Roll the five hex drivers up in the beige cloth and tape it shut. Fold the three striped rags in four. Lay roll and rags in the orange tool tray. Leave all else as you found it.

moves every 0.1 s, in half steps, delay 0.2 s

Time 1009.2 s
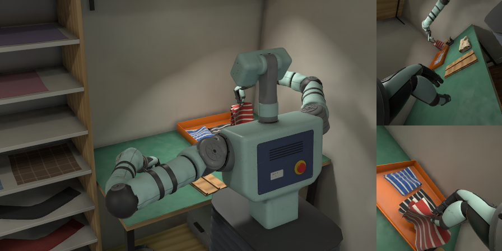C526 R568709735509599488442515580000t513527604i516539604m502537605e632662672 L475719587513595528460531414030t513482605i518440606m504440605e462673483

R495526511
R496528509
R497528508
R498526506
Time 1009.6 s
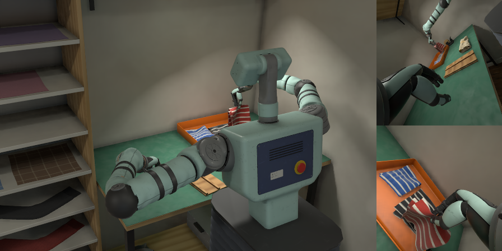C526 R566715738508599488440514579000t513527604i516539604m502537605e628666673 L475719586513595528460531414030t513482605i518440606m504440605e462673483

R498524503
R498522503
R497518508
R495514511504502501500
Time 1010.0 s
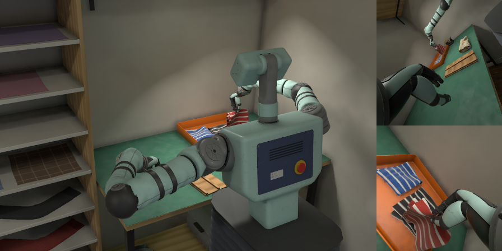C526 R565721740508599489440514579000t513527604i516539604m502537605e626670673 L475719587513595528460531414030t513482605i518440606m504440605e462673483

R492510514506504502500
R490510517505504503500
R492508519505502503500
R492508519505502503500
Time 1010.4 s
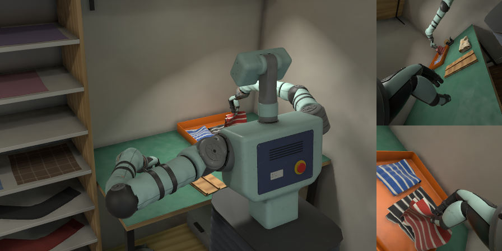C526 R564725743507599491442512580000t513527604i516539604m502537605e621672673 L475719586513595528460531414030t513482605i518440606m504440605e462673483

R491510516507504505500
R492512514508504506500
R492514514510502507500
R494512515510502507500
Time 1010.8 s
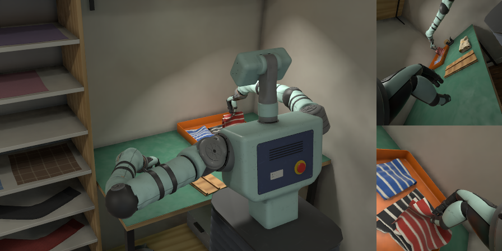C526 R561728748504600494443507582000t513527604i516539604m502537605e617675673 L475719587513595528460531414030t513482605i518440606m504440605e462673483

R494512513511504505500
R495512511511504505500
R496508509507502505500
R498504506505500503500
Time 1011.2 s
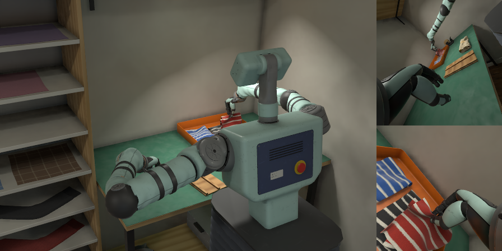C526 R559731752499600502445498583000t513527604i516539604m502537605e615678672 L475719587513595528460531414030t513482605i518440606m504440605e462673483

hold
hold
R502498497
hold
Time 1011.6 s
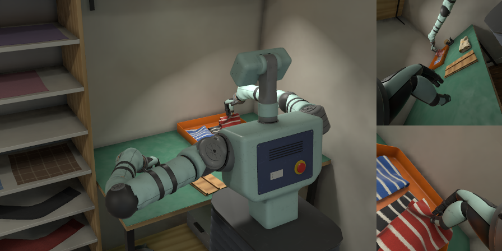C526 R558733753497600505445495583000t513527604i516539604m502537605e614678672 L475719587513595528460531414030t513482605i518440606m504440605e462673483

hold
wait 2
R500498500502502501500
R500502503505502503500
R499508504508502506500
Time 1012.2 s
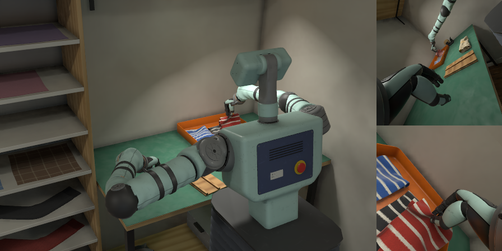C526 R558733753497600505445494584000t513527604i516539604m502537605e614679672 L475719586513595528460531414030t513482605i518440606m504440605e462673483

R498512506510502507500
R497514508511502508500
R496516509513504509500
R494516508513504509500
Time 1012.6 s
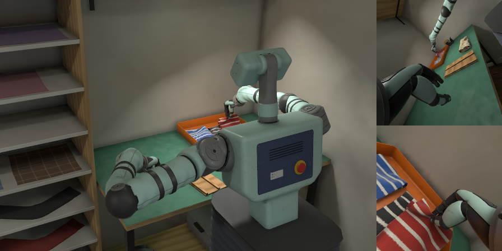C526 R557735755494599510447488584000t513527604i516539604m502537605e614681672 L475719586513595528460531414030t513482605i518440606m504440605e462673483

R495514507511502508500
R498514506513502506500
R499512504513502506500
R498510503511502508500
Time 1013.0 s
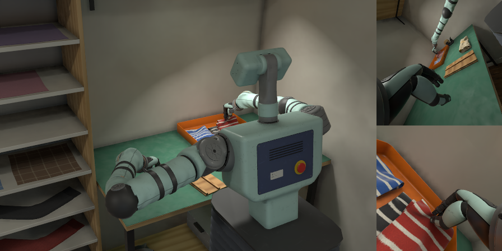C526 R556740758488597520450476583000t513527604i517539604m502537605e613685670 L475719586513595528460531414030t513482605i518440606m504440605e462673483

R498510503511502508500
R498510503511502505500
R500508503511502505500
R500504500508500506500
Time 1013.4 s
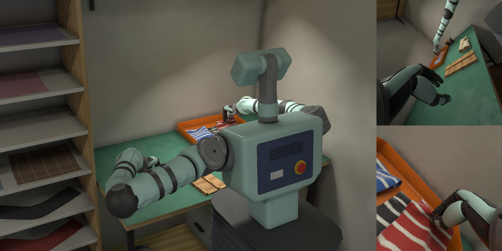C526 R555743760483594529453467582000t513527604i517539604m502537605e612688670 L475719586513595528460531414030t513482605i518440606m504440605e462673483

R498502499505500503500
R501500498
R502498497
hold
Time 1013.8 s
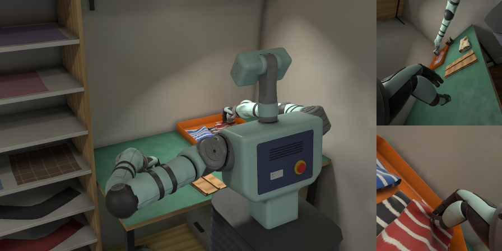C526 R554744761480592533454461580000t513527604i517539604m502537605e611690669 L475719586513595528460531414030t513482605i518440606m504440605e462673483

hold
hold
hold
R503496495
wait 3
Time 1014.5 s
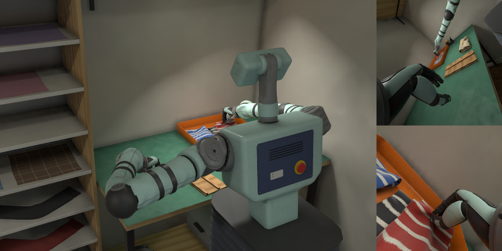C526 R554744761481592533454461580000t513527604i517539604m502537605e612690669 L475719586513595528460531414030t513482605i518440606m504440605e462673483

Rt502517494i500489495m502495497
R501494496502500501500t501509497i501498499m501503499
Rt500497500i502513502m500518502
R502494497503500502500t500490501i501521501m499522501
Rt500487501i500520500m499519500
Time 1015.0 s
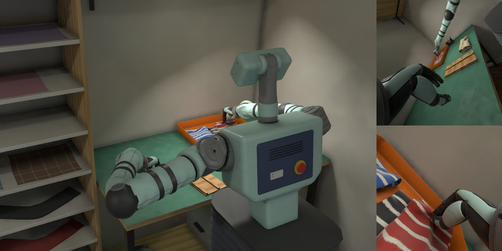C526 R554744761480592534454461580000t513528604i517541605m505540605e612690669 L475719586513595528460531414030t513482605i518440606m504440605e462673483

R501494496502500501500t500491501
R501494496502500501500
R502494497503500502500t500499500i500501500
R502490497
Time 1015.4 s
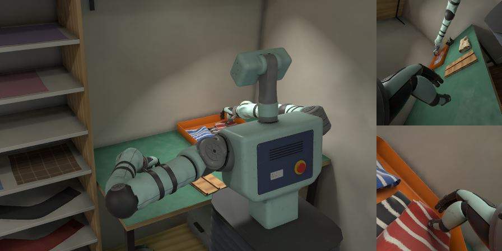C526 R554744761479591535455459579031t513517605i517561605m503561605e613691669 L475719586513595528460531414030t513482605i518440606m504440605e462673483

R502484497
R502480497
R501478496
R502476494
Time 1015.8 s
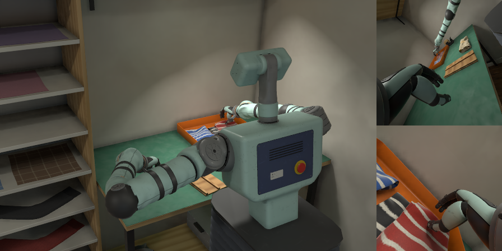C526 R554742761479591536455458579032t513517605i517562605m503562605e615690669 L475719587513595528460531414030t513482605i518440606m504440605e462673483

R503474490498500499500
R503470482495500497500e523480506
R504466473491500496500
R503464468489500495500
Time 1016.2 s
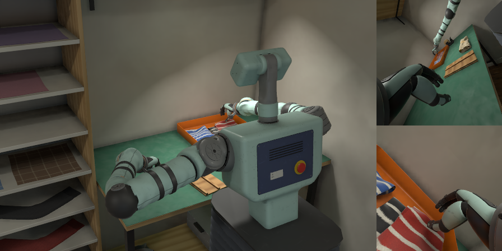C526 R554738760479591536455458579032t513517605i517562605m503562605e618689669 L475719586513595528460531414030t513482605i518440606m504440605e462673483

R503464465490498493500
R504464463487498494500
R504466463487500494500
R501468457487500494500
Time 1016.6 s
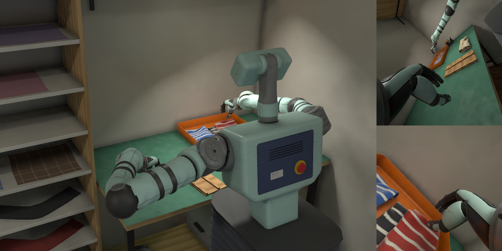C526 R555730753484594529453467582032t513517605i517562605m503562605e626682671 L475719586513595528460531414030t513482605i518440606m504440605e462673483

R500472451486500492500
R501474447486500492500
R500476444487500494500
R500480451489498495500
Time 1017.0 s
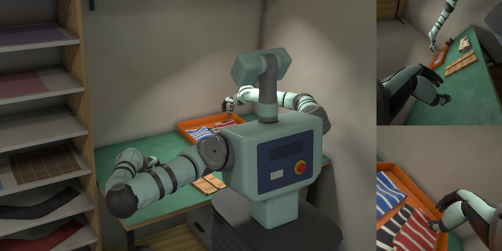C526 R555724743489597520452477585032t513517605i517562605m503562605e632678671 L475719587513595528460531414030t513482605i518440606m504440605e462673483

R501484464491498496500
R501490481492500497500
hold
hold
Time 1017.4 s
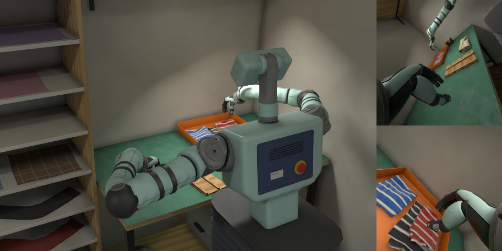C526 R555720734492599513450485586032t513517605i517562605m503562605e634675671 L475719586513595528460531414030t513482605i518440606m504440605e462673483

hold
hold
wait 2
R500498500
hold
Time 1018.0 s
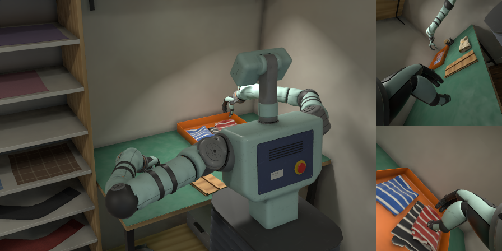C526 R555720734493599512451486586032t513517605i517562605m503562605e634675671 L475719586513595528460531414030t513482605i518440606m504440605e462673483

hold
hold
B496500500
B484500500
B471500500
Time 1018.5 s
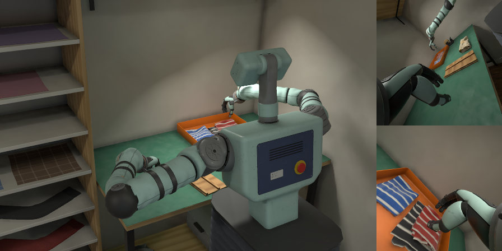C526 R555721734493599512451486586032t513517605i517562605m503562605e634675670 L475719586513595528460531414030t513482605i518440606m504440605e462673483

B466500500
B473500500
B487500500
R492512514498500499500
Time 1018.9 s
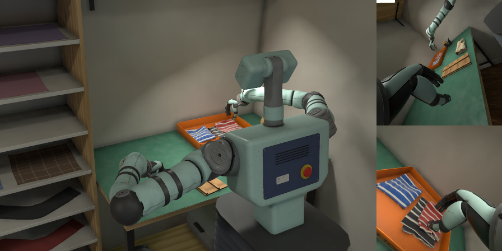C526 R561719722492599512451486586032t513517605i517562605m503562605e641675659 L481719575512595528460531414030t513482605i518440606m504440605e468673471

hold
hold
hold
hold
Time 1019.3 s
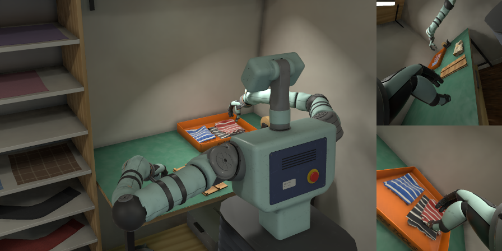C526 R561722723493599511450487586032t513517605i517562605m503562605e640675659 L481720576513595527460530413030t513482605i518440606m504440605e468673472

hold
hold
hold
hold
